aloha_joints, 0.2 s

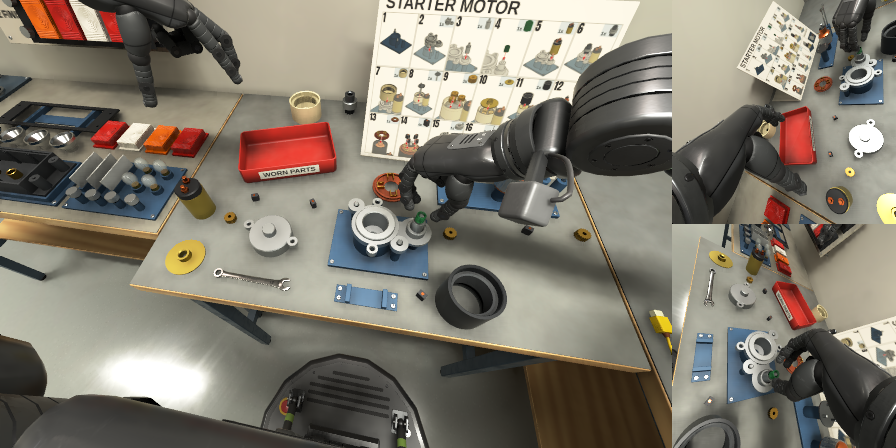R joints 110 49 -86 129 87 -61 28, 389 -65 949, 1 0 -100, 54 84 1, 23, tips 15 27 125, 23 66 126, 6 66 126, -10 40 66, -22 39 59. L joints 95 63 -48 103 103 -91 -6, 462 279 1064, 0 0 -100, -65 76 0, 96, tips 15 12 123, 24 -105 124, 6 -106 125, -10 -39 68, -22 -39 62. Torso joints 195. Base. Camera 140 15 1264, 53 12 -84, 17 -98 -3
[1.655, 1.102, -0.837, 1.790, 1.790, -1.594, -0.109, 1.00, 0.015, 0.012, 0.123, 0.024, -0.105, 0.124, 0.006, -0.106, 0.125, -0.010, -0.039, 0.068, -0.022, -0.039, 0.062, 1.918, 0.853, -1.505, 2.259, 1.516, -1.065, 0.489, 0.24, 0.015, 0.027, 0.125, 0.023, 0.066, 0.126, 0.006, 0.066, 0.126, -0.010, 0.040, 0.066, -0.022, 0.039, 0.059, 0.195, 0.000, 0.000, 0.000]

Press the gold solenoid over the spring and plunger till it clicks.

[1.630, 1.123, -0.830, 1.796, 1.812, -1.585, -0.152, 0.94, 0.015, 0.004, 0.124, 0.024, -0.094, 0.125, 0.006, -0.098, 0.125, -0.010, -0.041, 0.067, -0.021, -0.039, 0.060, 1.927, 0.882, -1.498, 2.252, 1.548, -1.071, 0.453, 0.24, 0.015, 0.027, 0.125, 0.023, 0.066, 0.126, 0.006, 0.067, 0.126, -0.010, 0.041, 0.066, -0.022, 0.039, 0.059, 0.195, 0.000, 0.000, 0.000]
